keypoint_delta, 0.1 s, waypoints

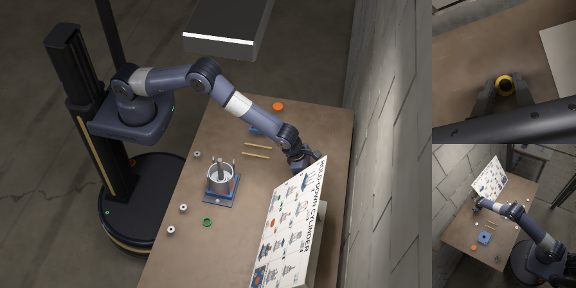R 280 1315 875, 46 88 -14, -29 0 -96, 30. Base. Camera 1345, -4 78 62, 100 5 0

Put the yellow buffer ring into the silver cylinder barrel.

R499451500497501488505501512 B500500500
